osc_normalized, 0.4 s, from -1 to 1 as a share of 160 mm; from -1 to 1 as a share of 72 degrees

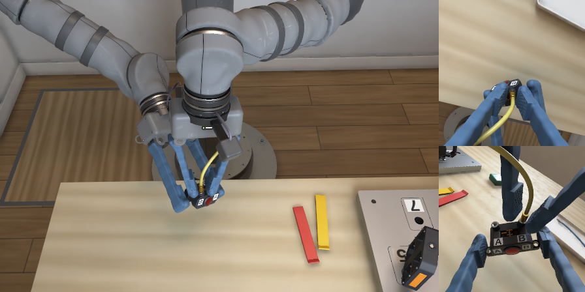R 677 42 78, 80 47 -37, 60 -62 51, 72. L 686 51 126, 19 -7 -98, 23 -97 11, 13. Camera 1055 113 698, -62 -5 -78, -6 100 -2

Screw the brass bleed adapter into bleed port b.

[0.000, 0.000, 0.000, 0.000, 0.000, 0.000, 0.00, 0.002, -0.004, -0.003, -0.128, 0.039, 0.632, 0.79]
